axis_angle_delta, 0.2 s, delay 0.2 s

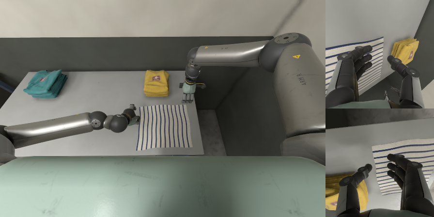R 577 -155 933, -5 0 -100, -100 1 5, 36, tips 0 -28 145, 23 26 147, 0 26 147, -23 26 147. L 454 174 937, 61 -6 -79, 79 2 61, 36, tips 0 28 145, 23 -26 147, 0 -26 147, -23 -26 147. Base. Head 0 60. Camera 121 1 1584, 49 0 -87, 0 -100 0

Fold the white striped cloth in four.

right position: 0.2 -0.1 -1.8; rotation: -0.11 0.99 0.05 0.6; gripper: 3.8; thumb: 0.0 -0.1 0.0; index: 0.0 0.1 0.0; middle: 0.0 0.1 0.0; ring: 0.0 0.1 0.0
left position: 2.7 -0.2 -2.0; rotation: 0.10 1.00 0.00 10.9; gripper: 3.8; thumb: 0.0 0.0 0.0; index: 0.0 -0.1 0.0; middle: 0.0 -0.1 0.0; ring: 0.0 -0.1 0.0
base: 0.0 0.0 0.0
head: 0.1 -0.1
